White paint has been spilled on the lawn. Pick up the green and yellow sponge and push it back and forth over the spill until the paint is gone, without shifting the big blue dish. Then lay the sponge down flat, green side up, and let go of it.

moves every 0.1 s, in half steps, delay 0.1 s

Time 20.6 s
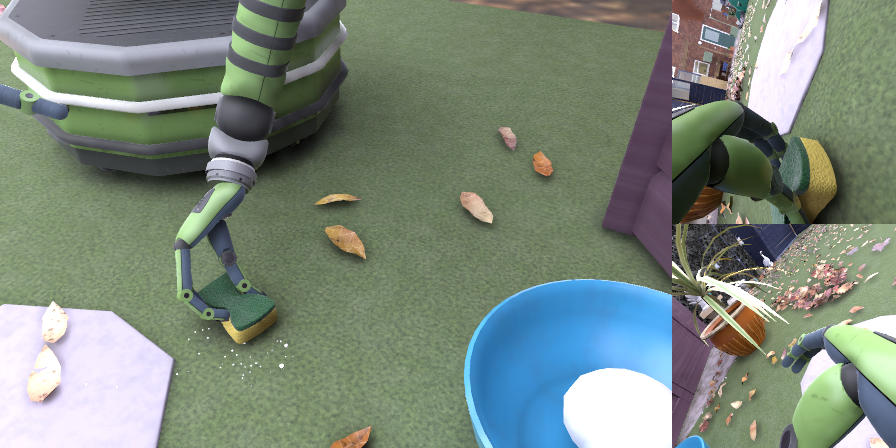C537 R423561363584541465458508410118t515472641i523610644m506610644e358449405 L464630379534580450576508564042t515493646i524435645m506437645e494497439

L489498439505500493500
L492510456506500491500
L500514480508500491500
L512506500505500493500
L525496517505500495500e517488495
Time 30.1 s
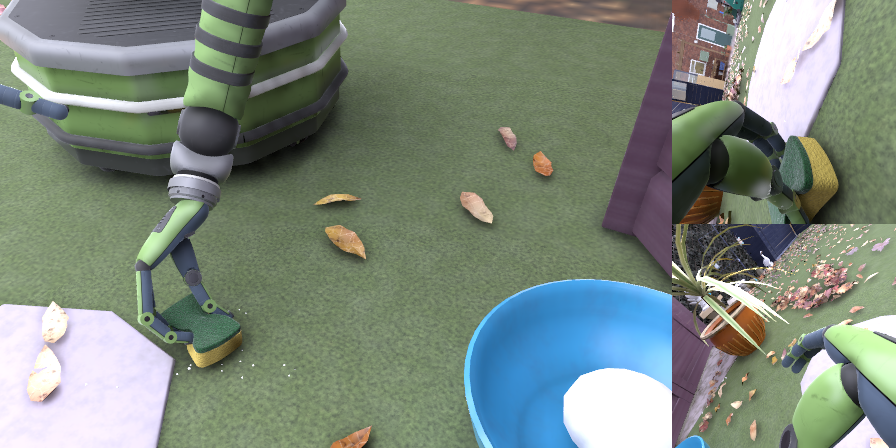C537 R423561363584541465458508410118t515472641i523610644m506610644e358449405 L454631373536579451577505564042t515492646i524435645m506436645e486500440

hold
hold
hold
hold
L505484497505500497500
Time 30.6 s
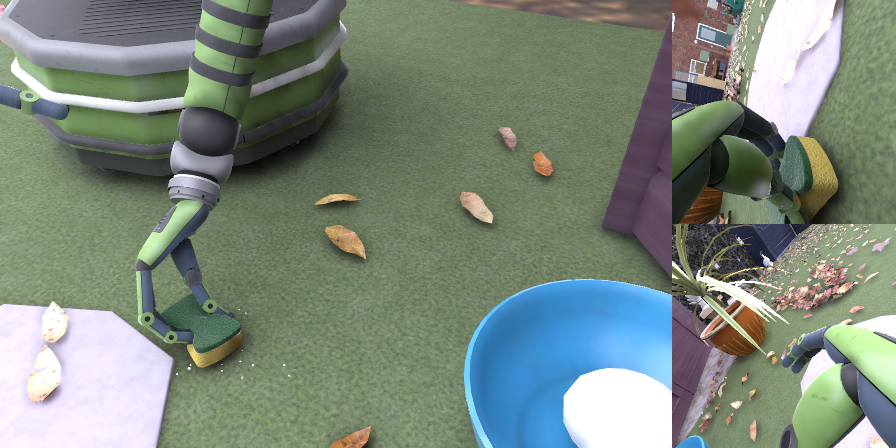C537 R423561363584541465458508410118t515472641i523610644m506610644e358449405 L454631373536579451577505564042t515492646i524435645m506436645e486500440

L510468492508500491500
L529456473
L547458456505500495500
L564480440
L566506439
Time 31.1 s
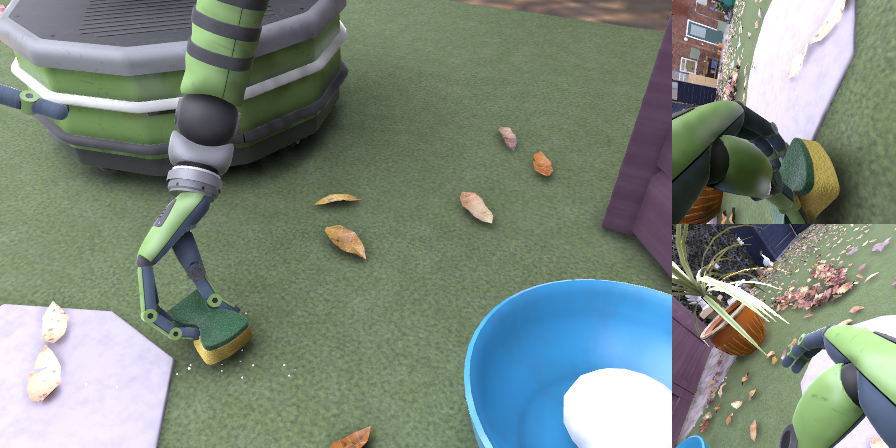C537 R423561363584541465458508410118t515472641i523610644m506610644e358449405 L460625369539580454577500564042t515492646i524435645m506436645e488492437

L551528454
L532534471
L515526486
L507520495
hold
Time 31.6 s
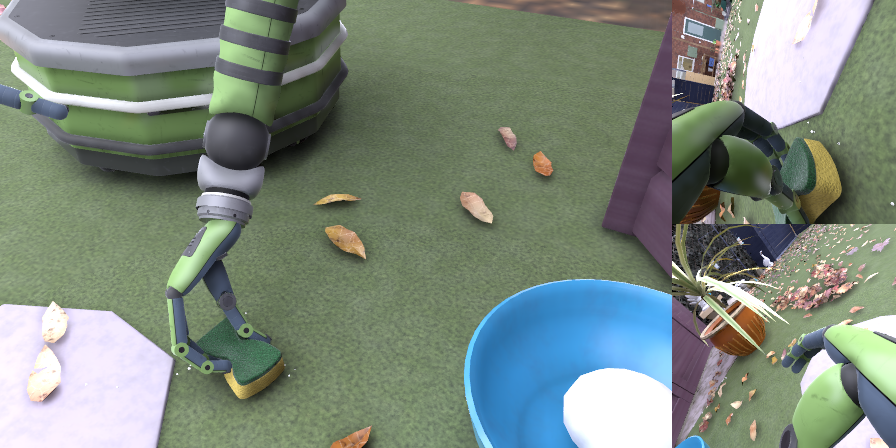C537 R423561363584541465458508410118t515472641i523610644m506610644e358449405 L468630361539580454577500564042t515492646i524435645m506436645e490500441

L502504502500500498500
L511498508
L518492515
L527490521500500502500
L528490523497500504500
